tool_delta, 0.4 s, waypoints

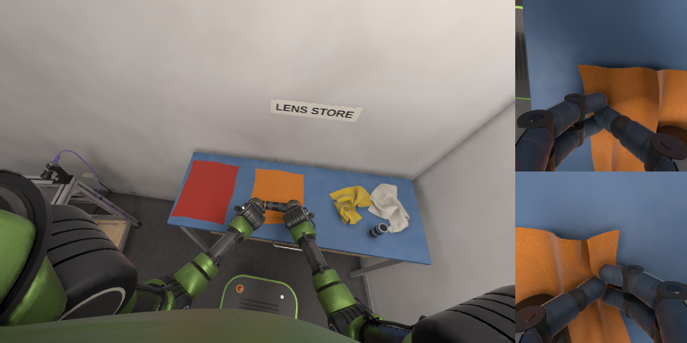R 145 962 319, 0 100 0, -16 0 -99, 0, tips 0 -5 143, 12 7 145, -12 7 145. L -10 949 322, 0 100 0, 16 0 99, 0, tips 0 3 144, 12 -4 146, -12 -4 146. Base. Camera 1818, 0 86 51, 100 0 0

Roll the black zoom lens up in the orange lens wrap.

R500500501t500512494i500491496m500490496 L500506487500500500511t500513501i500489501m500489501 B500500500
